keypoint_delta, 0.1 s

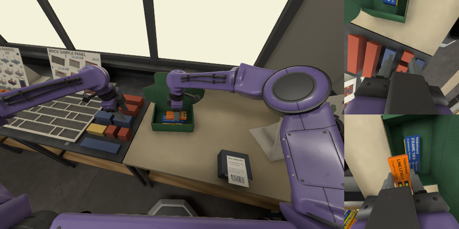R 23 491 417, 0 100 0, 3 0 100, 44. L -232 442 382, 13 99 9, -3 9 -100, 47. Base. Head 2 50. Camera 1425, 0 76 65, 100 0 0

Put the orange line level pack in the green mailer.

R488520542498499509499499490 L500500501499501499499501499 B500500500 E500500
